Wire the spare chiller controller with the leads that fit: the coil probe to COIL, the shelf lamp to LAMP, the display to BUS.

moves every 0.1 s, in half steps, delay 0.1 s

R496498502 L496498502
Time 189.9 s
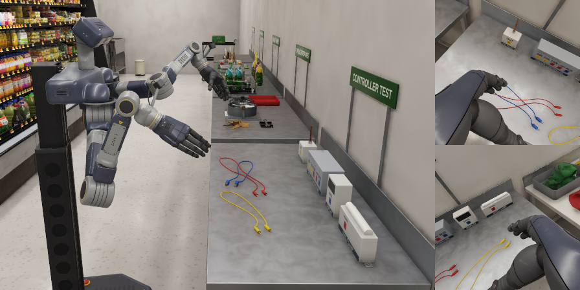C518 R483598567547563562574510434096t515488623i521606624m504606625r487607622l472604602e408636551 L504587721517569430428460443096t515512623i521394624m504394625r487393622l472396602e442574681

Lm500502500
Li498500500m500519499r500511501l500502501
Li496500500m500544485r500542494l502524507
Li495500500m502555462r502564467l506554496
Lm502542456r503552448l507561468
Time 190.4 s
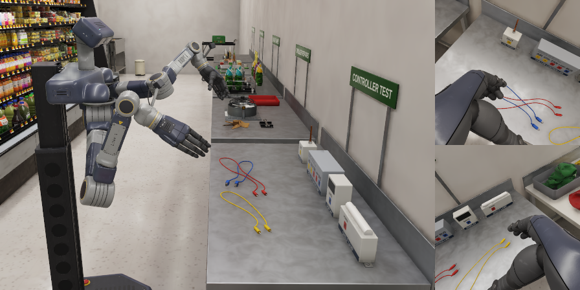C518 R483598567547563562574511434096t515488623i521606624m504606625r487607622l472604602e408636551 L504587721517569430428460443086t515512623i518395624m504427618r487422620l473410608e442574681

Li498500500m502518468r502524456l504538454
Ll502512463
Lm500501494r500500495l500500483
Lm500500496r500499495l501500494
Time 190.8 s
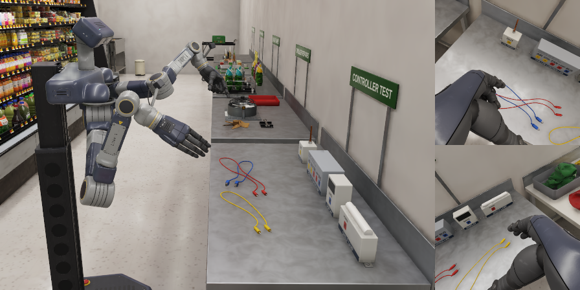C518 R483598567547563562574511434096t515488623i521606624m504606625r487607622l472604602e408636551 L504587721517569430428460443072t515512623i516395624m506456578r490460570l478461563e442574681

Lr500499496e503510502
Le511528509
Le515536517
hold
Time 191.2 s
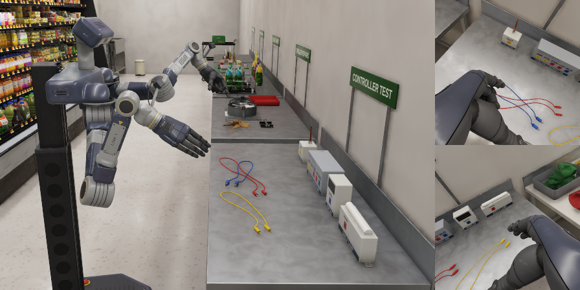C518 R483598567547563562574511434096t515488623i521606624m504606625r487607622l472604602e408636551 L504587721517569430428461443072t515512623i516395624m506456575r490460567l479461559e443576682

hold
R497498501
hold
L497500501
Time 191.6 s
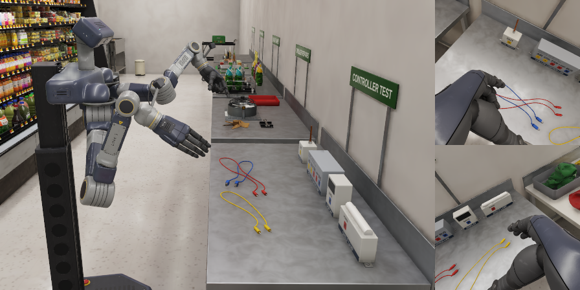C518 R483598567547563562574511434096t515488623i521606624m504606625r487607622l472604602e408636551 L504587721517569430428460443072t515512623i516395624m506456575r490460567l479461559e444579683

hold
B501501497
B503502490
B505504481
B508505471
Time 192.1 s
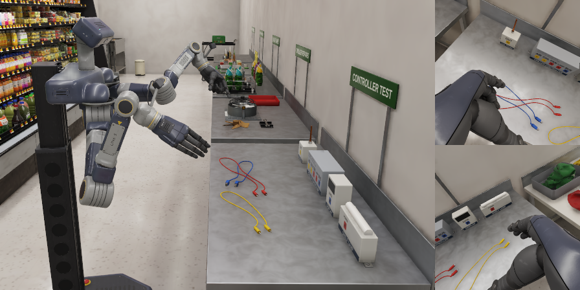C518 R482598566548563562573511433096t515488623i521606624m504606625r487607622l472604602e407636551 L505587720516569430427460444072t515512623i516395624m506456575r490460567l479461559e445579682

B511507461
B513509453
B515510446
B517511439
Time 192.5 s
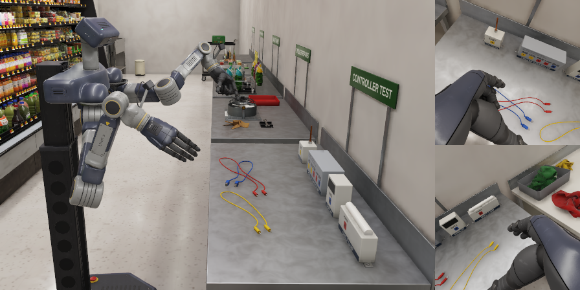C518 R475598557554563556565511425096t515488623i521606624m504606625r487607622l472604602e398636551 L515588707508569428421460453072t515512623i516395624m506456575r490460567l479461559e451579677

B519512433
B520513429
B521513425
B521513423
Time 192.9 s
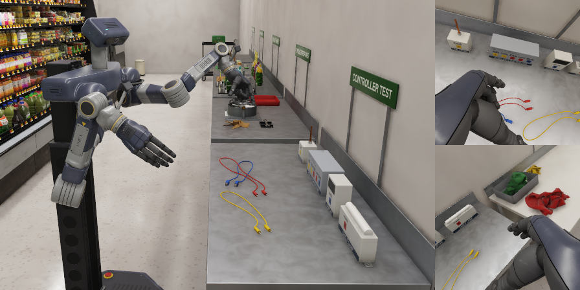C518 R459598544565563543548511413096t515488623i521606624m504606625r487607622l472604602e383636554 L530587682493569428413460470072t515512623i516395624m506456575r490460567l479461559e461579666

B522514422
B522514422
B522513424
B521513427
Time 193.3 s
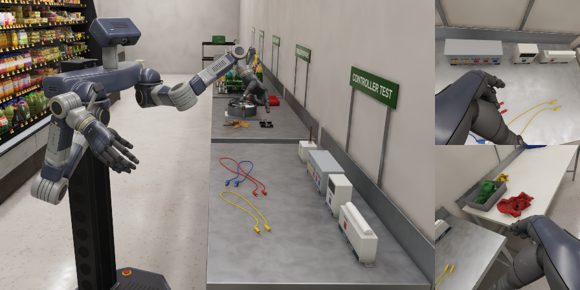C518 R438598533573563526526511404096t515488623i521606624m504606625r487607622l472604602e366636560 L539587650476569432409460492072t515512623i516395624m506456575r490460567l479461559e469579651

B519513430
B517512435
B516510442
B515509449
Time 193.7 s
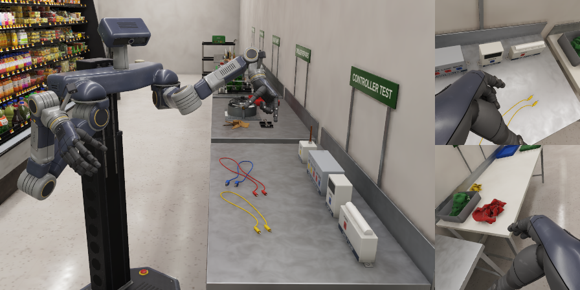C518 R417598527577563510504511401096t515488623i521606624m504606625r487607622l472604602e353636570 L542588619462569439409460512072t515512623i516395624m506456575r490460567l479461559e472579636

B512508456
B509507465
B507505474
B505503484
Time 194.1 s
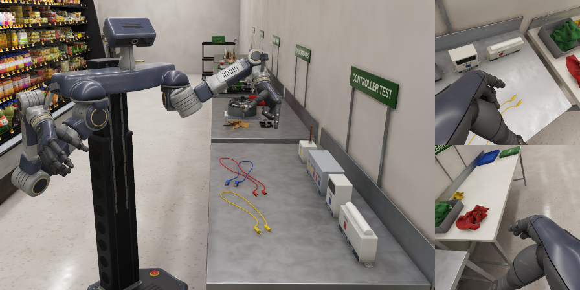C518 R403599526578563499490511401096t515488623i521606624m504606625r487607622l472604602e346636577 L539588600454569445412460524072t515512623i516395624m506456575r490460567l479461559e473579626

B502501493
hold
hold
hold
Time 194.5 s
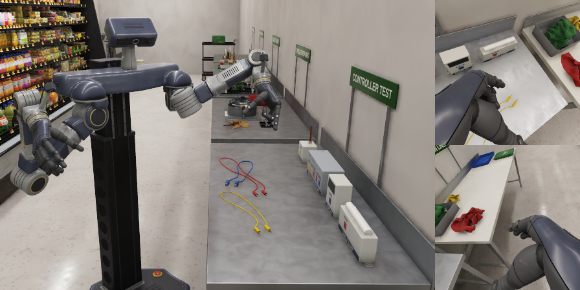C518 R400598526578563497487511401096t515488623i521606624m504606625r487607622l472604602e344636579 L538588596452569446412460527072t515512623i516395624m506456575r490460567l479461559e473579624

hold
hold
L498514499502496497500t500493502i500507502e483504496
L495530492503492495500t500488501i500511501e464506494
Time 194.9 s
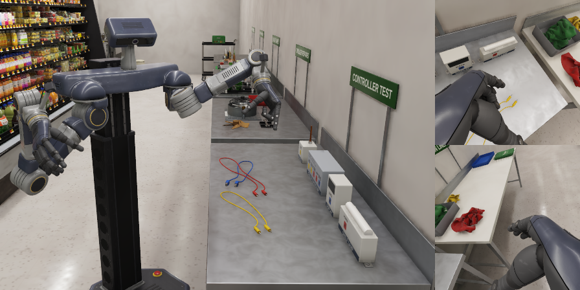C518 R400598526578563497487511401096t515488623i521606624m504606625r487607622l472604602e344636579 L538587596452569446412460527072t515512623i516395624m506456575r490460567l479461559e473579624

L493546488505488492500t500489501i500512501e458522492
L492556486508486488500t500490499i500512495
L493566481508482488500t500491495i500512488
L492574479509480487500t500489488i500513483
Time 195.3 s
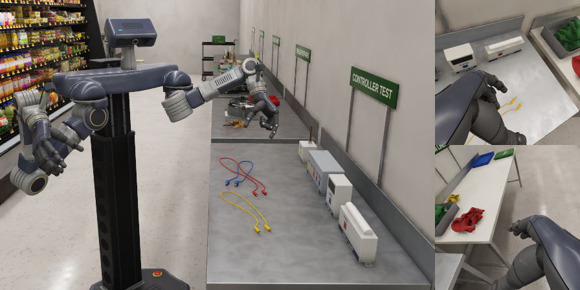C518 R400598526578563497487511401096t515488623i521606624m504606625r487607622l472604602e344636579 L538597593461574445408465518052t515500624i516409625m506456575r490460567l479461559e464585622

L491576480510480485500t501488484i501510487
L491576480509480487500t501490487i501510494
L492576479510480488500t501488493i501510499
L491576477512480489500t500490497i501511500
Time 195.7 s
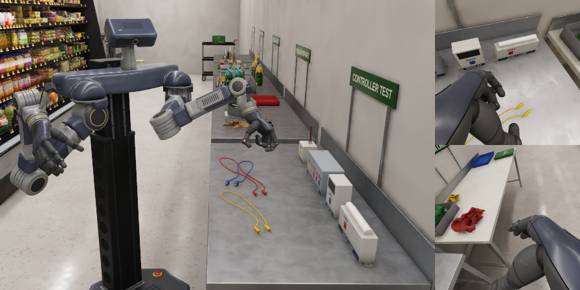C518 R400598526578563497487511401096t515488623i521606624m504606625r487607622l472604602e344636579 L536615587478581446403474501029t516485609i516425608m506456575r490460567l479461559e453601623

L492576476512482489500t501489499i501505500
L492576476512482489500t500497499i500502499
L491576477512480489500t501494497i502509495m500500497r500500497l500499498
L491576477512480489500t500501500i500502500m500500499r500500499l500499500
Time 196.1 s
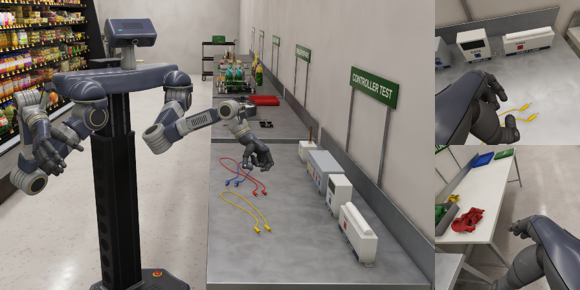C518 R400598526578563497487511401096t515488623i521606624m504606625r487607622l472604602e344636579 L535633582493587452403484485013t517473607i517434608m506456575r490460567l479461559e446616627

L493576477512480489500t501499500m500500501l500500501
L493574477512480489500t500497499i500503500m500500501l500500501
L495570478511484490500t501487495i502512494m500500497r500500497l500500498
L497564479509486494500t500500501i500498501m500500501r500500501l501500500
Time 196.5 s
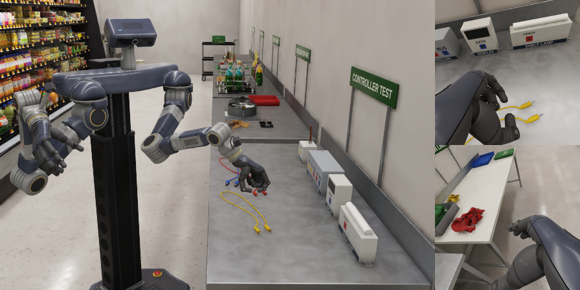C518 R400598526578563497487511401096t515488623i521606624m504606625r487607622l472604602e344636579 L534650576507592461405495469009t518471606i518437607m506456574r490460566l479461559e444627633

L499554483507490497500t500503502i499494502m500500501r500500501l500500501e513506501
L500542488504494498500
L503530492
L503522495
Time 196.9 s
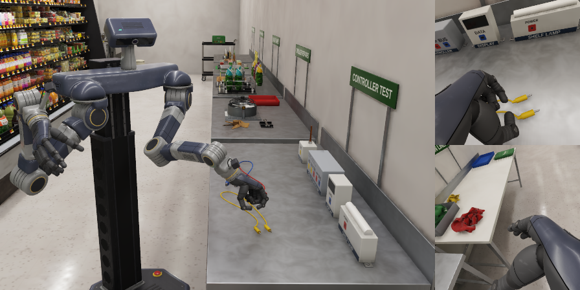C518 R400598526578563497487511401096t515488623i521606624m504606625r487607622l472604602e344636579 L534663572514593467408500462008t518470606i518436607m506457574r490460566l478461560e447630634

L501510498
hold
hold
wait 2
L500498504
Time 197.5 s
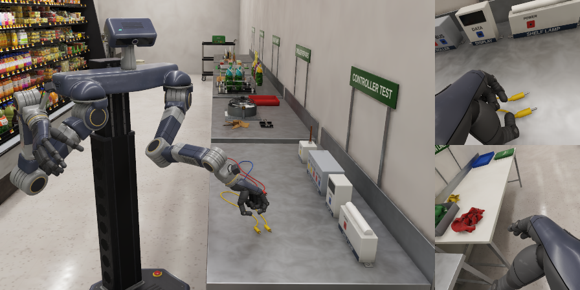C518 R400598526578563497487511401096t515488623i521606624m504606625r487607622l472604602e344636579 L534666571514593467408500462009t518470606i518435608m506457574r490460566l478461560e448630634

L500496507
hold
hold
hold
L502520497500502500500
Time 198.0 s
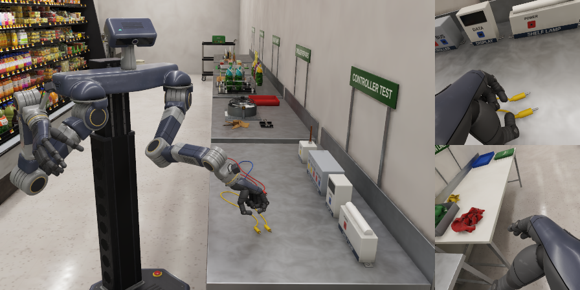C518 R400598526578563497487511401096t515488623i521606624m504606625r487607622l472604602e344636579 L534665571514593467408500461009t518470606i518435608m506457574r490460566l478461560e447631634

L505542492500504500500
L506548490500506500500
L506544487
L504536490
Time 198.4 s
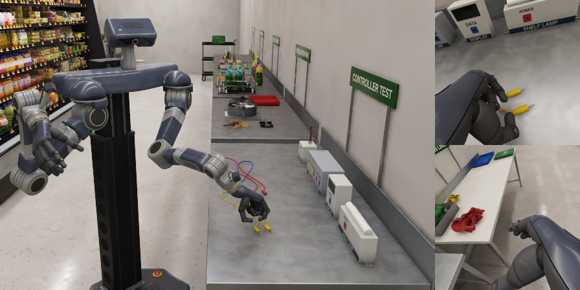C518 R400598526578563497487511401096t515488623i521606624m504606625r487607622l472604602e344636579 L535673569513594467407500464009t518470606i518435608m506457574r490460566l478461560e450633635

L503524495
L501514498
hold
hold
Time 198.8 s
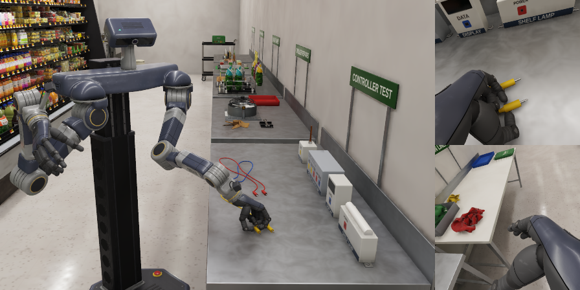C518 R400598526578563497487511401096t515488623i521606624m504606625r487607622l472604602e344636579 L536679567513593467407500464009t518470606i518436607m506457574r490460566l478461560e453634635

Lt500496501i500504501
hold
Lt500496500i501505500
L499502502i501505500
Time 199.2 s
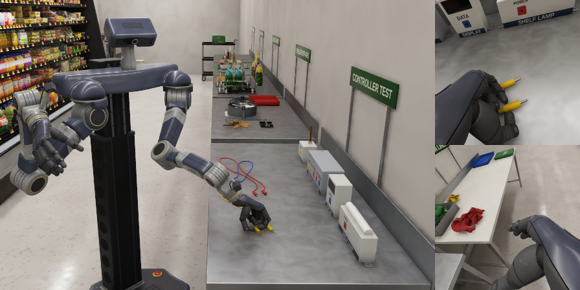C518 R400598526578563497487511401096t515488623i521606624m504606625r487607622l472604602e344636579 L536679567513593467407500465006t518468606i518438608m506457574r490460566l478461560e453634635

Lt500498500i501505500
Li500502500
Lt500495497i501507496m500500499r500500499l501500499
Lt501487493i502514492m500500497r500500497l501500497
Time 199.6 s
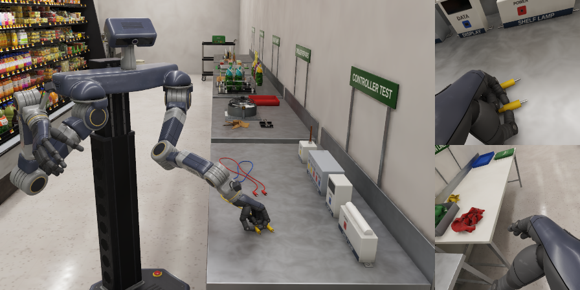C518 R400598526578563497487511401096t515488623i521606624m504606625r487607622l472604602e344636579 L536679567513593467407500464002t518466606i519442608m506457574r490460566l478461560e453634635

Lt502481489i504519488
Lt502484491i503516490m500500497r500500497
Lt502481489i501518488m500500497r500500497l501500498
Li503518489m500500497l501499498
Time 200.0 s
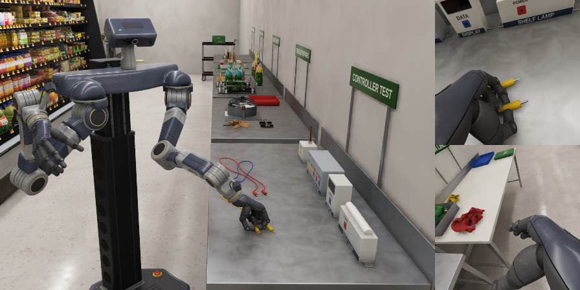C518 R400598526578563497487511401096t515488623i521606624m504606625r487607622l472604602e344636579 L536679567513593467407500465000t518465606i519444607m506457571r490460563l479461557e453634635

Lm500500497r500500497l501499498
Li503518488m500500497r500500497l500500498
hold
L501496503t503478486i504520485m500500497r500499497l500500498
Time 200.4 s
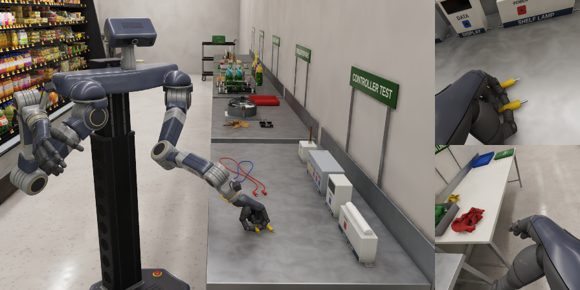C518 R400598526578563497487511401096t515488623i521606624m504606625r487607622l472604602e344636579 L536679567513593467407500465000t518464606i519444608m506456567r490460560l479460554e453634635

L501472503t504476484i505522483l500499498e493486493
L501444506t503477485i504521484m500499498e487478487
L507426523499494502500t502481489i504518488m500499498r500499498l500499498e487476487
L514426549498486506500t502486492i503514491m500499498
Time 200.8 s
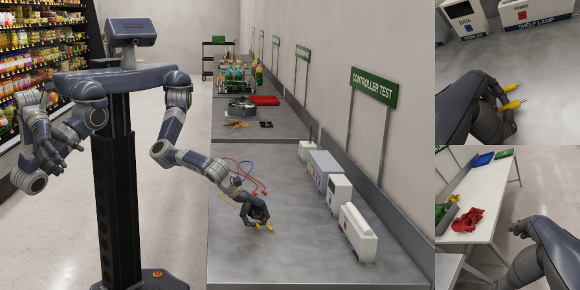C518 R400598526578563497487511401096t515488623i521606624m504606625r487607622l472604602e344636579 L536673568513593467406500465000t518464606i519444608m506456564r490459557l479459552e451631634

L524454582499476509500t501489494i502512493m500499498
L534484607498466511500t502487493i503513492r499498499l500499499
L539498617497462512500t502485491i503515490l500499500e504504500
L540500620497462512500t502482489i503517488m500500501e508498498
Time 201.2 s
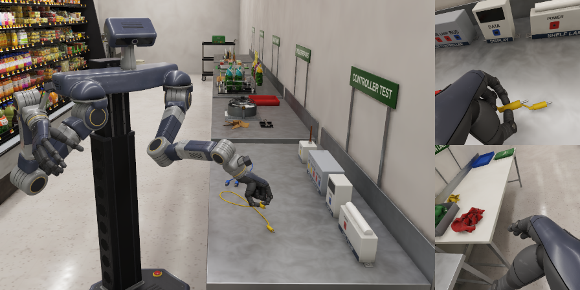C518 R400598526578563497487511401096t515488623i521606624m504606625r487607622l472604602e344636579 L541663584513594468415494448000t518465606i520444608m506455562r490458556l478458550e449630633

L539500622495464511500t503480487i505519486e515500498
L539502622494462513500t503477485i505521484e524500496
L537502621492462512500t502481488i504518487e532496494
L538502619492462509500t501485491i503515490m500500499e537494495
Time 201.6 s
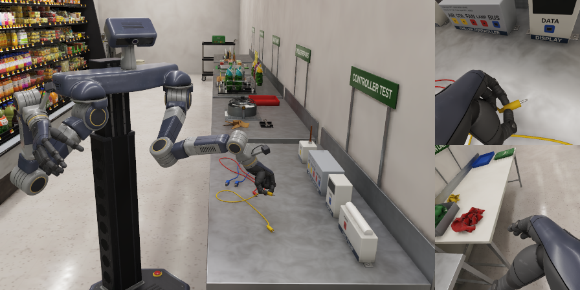C518 R400598526578563497487511401096t515488623i521606624m504606625r487607622l472604602e344636579 L550663611513594467434484427000t518464606i519444608m506455562r490457555l478458551e453630633

L537502621492462509500t501489494i502512493e545492493
L537502621492464509500e554490494
L537500621492464509500e562488497
L537500621490462508500e569488499
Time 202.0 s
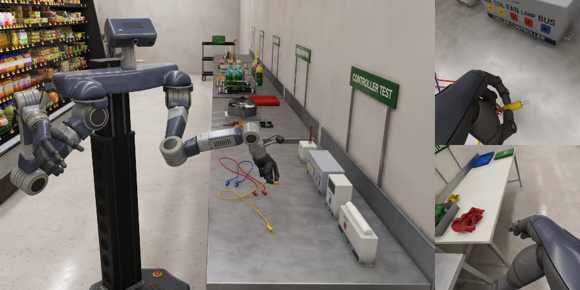C518 R400598526578563497487511401096t515488623i521606624m504606625r487607622l472604602e344636579 L558663637516592465459474413000t517465606i522444608m506455562r490457555l478458551e462628632

L537502621490462505500e575486505
L538502619490462505500t503488493m500500501e581484511
L540504616488464504500e588482518
L544508609489466502500e590482526
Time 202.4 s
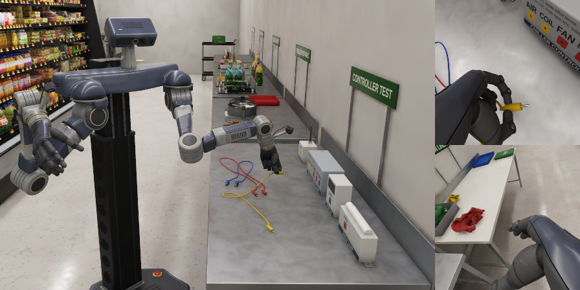C518 R400598526578563497487511401096t515488623i521606624m504606625r487607622l472604602e344636579 L567664664522590463487465407000t516465606i523445608m506455562r490457555l478458551e479625633

L554514587492472502500
L560520562494482501500
L553520532497490501500t504486492i498512492
L540516511t505484490i499514490
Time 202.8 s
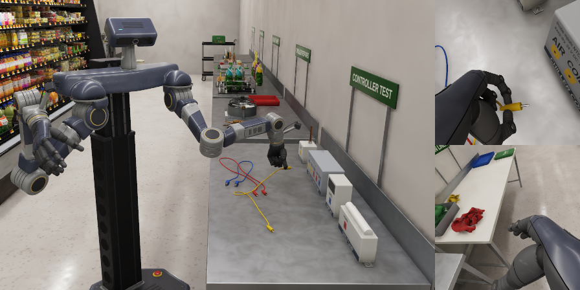C518 R400598526578563497487511401096t515488623i521606624m504606625r487607622l472604602e344636579 L579667683527588462507458409000t516465606i523445608m506455562r490457555l478458551e498621640

L522508502
Lt503487493i501512493
Li502511494
Lt501488493
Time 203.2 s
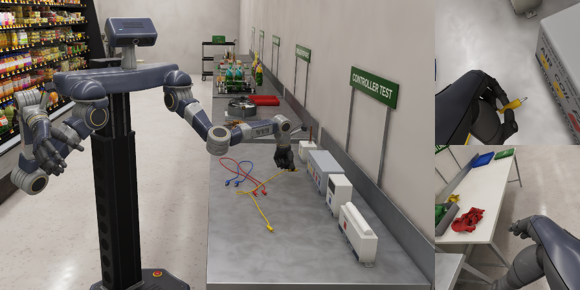C518 R400598526578563497487511401096t515488623i521606624m504606625r487607622l472604602e344636579 L585669684528588462509458410000t519465606i519444608m506455562r490457555l478458551e503621643

Li498512492
hold
hold
L497500501
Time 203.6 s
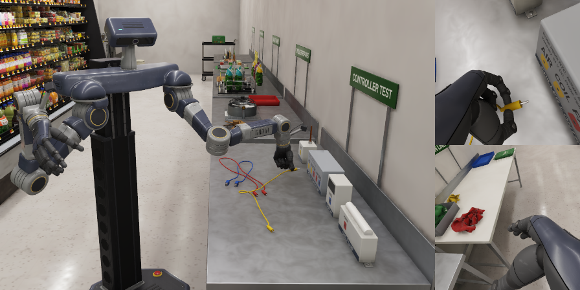C518 R400598526578563497487511401096t515488623i521606624m504606625r487607622l472604602e344636579 L585669684528588462509458410000t518465606i521444608m506455562r490457555l478458551e502621643

Lt503488494i502511494
L499500502
hold
hold
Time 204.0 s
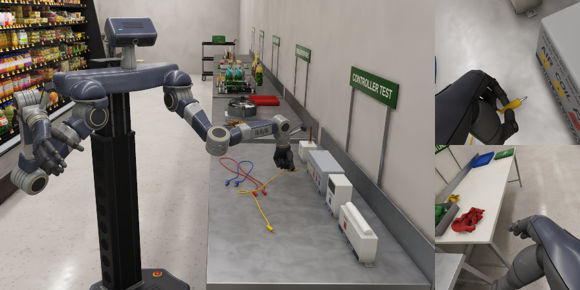C518 R400598526578563497487511401096t515488623i521606624m504606625r487607622l472604602e344636579 L584669684528588462509458410000t520465606i519444608m506455562r490457555l478458551e502621643

L512500503500508500500
L524498503500516500500
L530498505497518501500t500488494i502511493
L530498505497518501500
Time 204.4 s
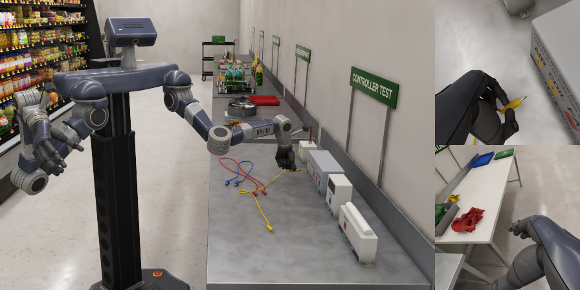C518 R400598526578563497487511401096t515488623i521606624m504606625r487607622l472604602e344636579 L587669684526588461504458409000t520465606i519444608m506455562r490457555l478458551e504621644

L526498504500516500500
L517498504500512500500i498512491
L508498503
hold
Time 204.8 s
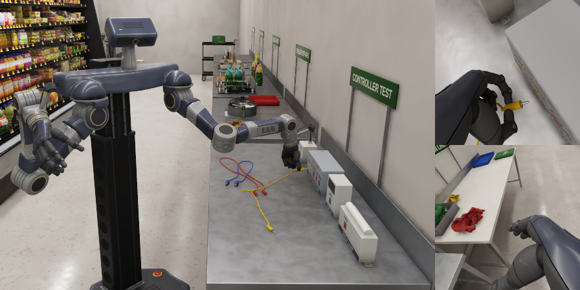C518 R400598526578563497487511401096t515488623i521606624m504606625r487607622l472604602e344636579 L592669684520588457493458410000t518465606i523445608m506455562r490457555l478458551e509619648

Li500511493
hold
hold
Li498512492
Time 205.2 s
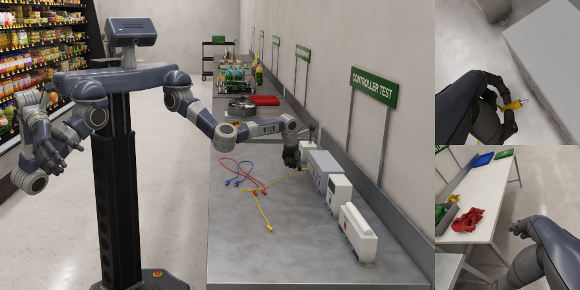C518 R400598526578563497487511401096t515488623i521606624m504606625r487607622l472604602e344636579 L593669684520588457493457410000t518465606i524445608m506455562r490457555l478458551e509619648

hold
hold
Lt503488493i502511493
hold
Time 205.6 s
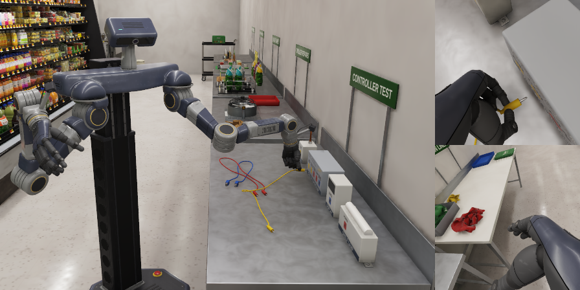C518 R400598526578563497487511401096t515488623i521606624m504606625r487607622l472604602e344636579 L593669684520588457493457410000t519465606i519444608m506455562r490457555l478458551e509619648

hold
L502500501501498503500
L502498501501494506500
L503498502501492506500
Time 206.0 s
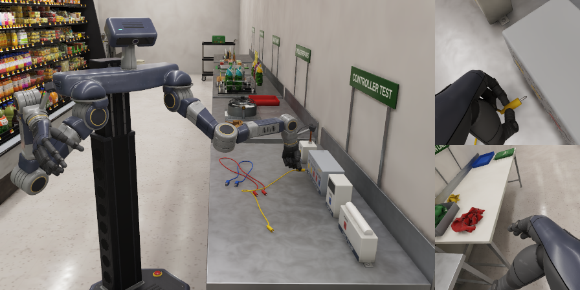C518 R400598526578563497487511401096t515488623i521606624m504606625r487607622l472604602e344636579 L593669684520588457494458410000t520465606i519444608m506455562r490457555l478458551e510619648

L504498500501490506500
L504498500501490506500
L503498499500490504500
L502500501500490504500t500488494
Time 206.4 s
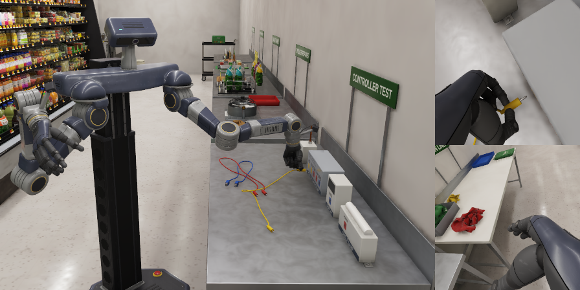C518 R400598526578563497487511401096t515488623i521606624m504606625r487607622l472604602e344636579 L594669684519590460502459409000t520465606i519444608m506455562r490457555l478458551e512617650

L503500502501492506500
L503498502500492507500
L503498502500490507500
L506498502500492504500
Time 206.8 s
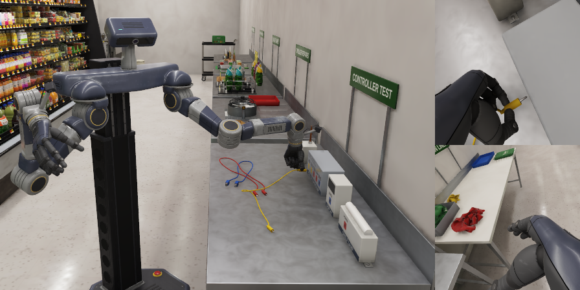C518 R400598526578563497487511401096t515488623i521606624m504606625r487607622l472604602e344636579 L595669684517591461510459409000t519465606i519444608m506455562r490457555l478458551e514616652

L510498499501496503500
L512500500
L512500503
L508500503
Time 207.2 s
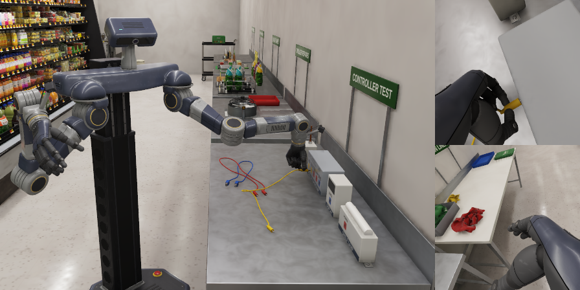C518 R400598526578563497487511401096t515488623i521606624m504606625r487607622l472604602e344636579 L597669684516591462515460410000t519465606i519444608m506455562r490457555l478458551e517614654

L506498502t501486493i503513491
L506500502498500499500t502484491i504516489
Lt502481489i504518487
Lt503479486i505520484
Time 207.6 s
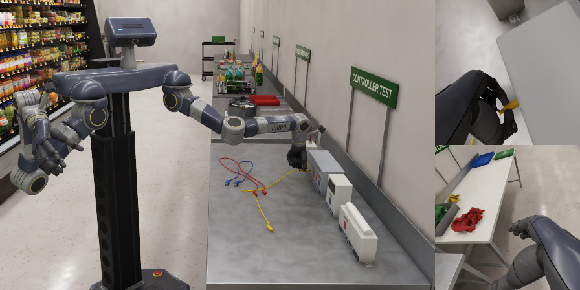C518 R400598526578563497487511401096t515488623i521606624m504606625r487607622l472604602e344636579 L597669684516591462516460410000t518464606i519444608m506455562r490457555l478458551e518614655

L504498500t503477484i505522482
Lt504476483i506523481
hold
L499498502
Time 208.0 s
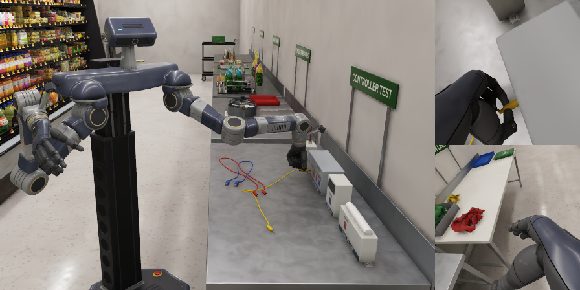C518 R400598526578563497487511401096t515488623i521606624m504606625r487607622l472604602e344636579 L597669684516591462516460410000t518464606i519444608m506455562r490457555l478458551e518614655

L487498501e491498485
L483500501
Lt502479487i505521484
L493498503t501483490i504517487m500500498r500499499l500500499
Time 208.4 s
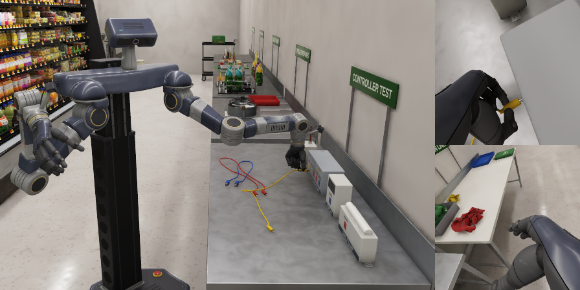C518 R400598526578563497487511401096t515488623i521606624m504606625r487607622l472604602e344636579 L595669684517591462515459410000t519464606i519444608m506455562r490457555l478458551e516614653

Lt500488493i503514491m500499498
L499500502t500490494i503512492m500500499
Lm500500501l501500500
hold
